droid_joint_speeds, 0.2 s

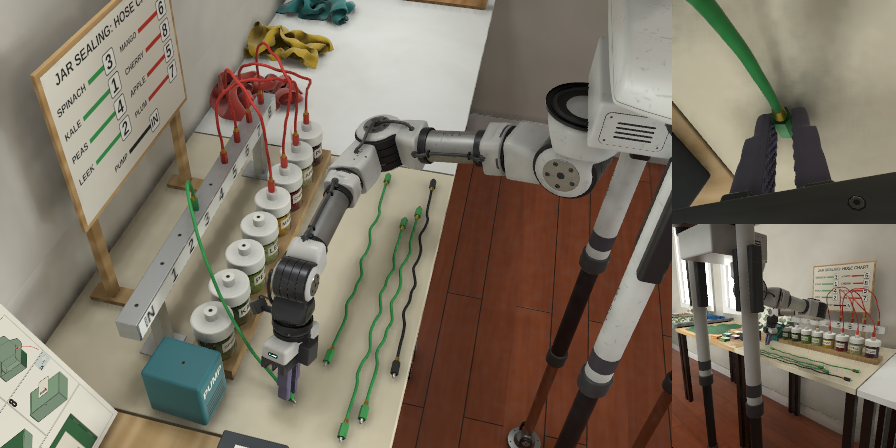R joints 20 75 -97 103 75 -69 99, 646 339 822, 0 31 -95, -26 -92 -30, 13. Torso joints 682. Base. Camera 381 1006 1896, 19 -70 -69, -97 -26 0

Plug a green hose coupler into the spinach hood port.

[0.02, 0.11, 0.01, 0.06, 0.02, 0.01, 0.05, 1.00, 0.007, 0.000, 0.000, 0.00]
